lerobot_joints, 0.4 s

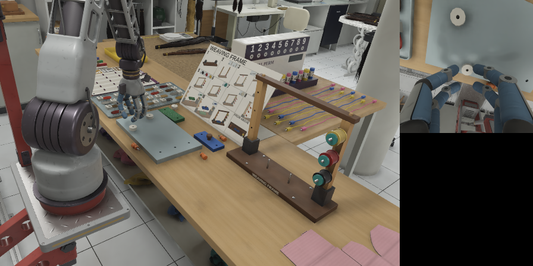R joints -44 24 127 -1 29 114, 579 296 82, 1 0 -100, 34 -94 0, 24, tips 18 -20 147, 18 20 147, -18 20 146, -18 -19 146. Torso joints 440. Base. Camera 120 -678 648, 54 67 -51, 81 -59 8
{"j1.pos": -43.8, "j2.pos": 23.9, "j3.pos": 126.7, "j4.pos": -0.6, "j5.pos": 29.1, "j6.pos": 114.4, "grip.pos": 19, "thumb_x.pos": 18.2, "thumb_y.pos": -19.9, "thumb_z.pos": 146.9, "index_x.pos": 18.4, "index_y.pos": 19.6, "index_z.pos": 146.7, "middle_x.pos": -18.4, "middle_y.pos": 19.5, "middle_z.pos": 146.5, "ring_x.pos": -18.4, "ring_y.pos": -19.4, "ring_z.pos": 146.5, "t1.pos": 439.9, "forward.pos": 0.0, "left.pos": 0.0, "turn_left.pos": 0.0}

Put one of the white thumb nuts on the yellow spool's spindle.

{"j1.pos": -43.4, "j2.pos": 27.0, "j3.pos": 127.2, "j4.pos": -0.1, "j5.pos": 25.6, "j6.pos": 113.6, "grip.pos": 19, "thumb_x.pos": 18.2, "thumb_y.pos": -20.2, "thumb_z.pos": 147.0, "index_x.pos": 18.4, "index_y.pos": 20.0, "index_z.pos": 146.8, "middle_x.pos": -18.4, "middle_y.pos": 19.9, "middle_z.pos": 146.6, "ring_x.pos": -18.4, "ring_y.pos": -19.8, "ring_z.pos": 146.6, "t1.pos": 439.9, "forward.pos": 0.0, "left.pos": 0.2, "turn_left.pos": 0.0}
